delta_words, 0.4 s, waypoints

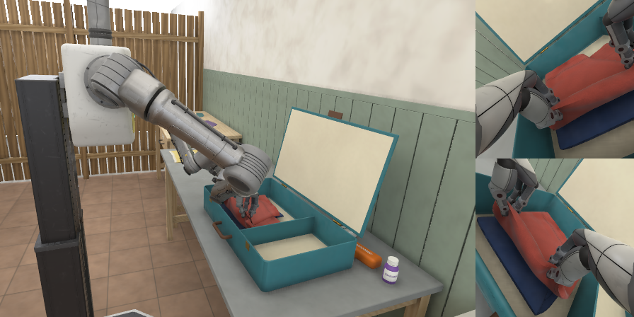R 62 603 1153, 5 100 5, 68 -7 73, 3, tips 16 35 134, 25 54 136, 5 55 136, -11 51 130. L -5 603 1316, 6 100 3, -91 7 -42, 2, tips 16 -34 134, 25 -52 135, 7 -53 136, -12 -53 133. Base. Camera 685, 1 30 95, 100 -5 0

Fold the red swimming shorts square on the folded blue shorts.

R left 8 down 11 near 3 tipnear 1 tipleft 1 close 3t507547476i492473486m501485491r500496498 L left 8 down 11 near 3 tipleft 1 close 2t507452475i491525486m498515491r500502499 B500500500
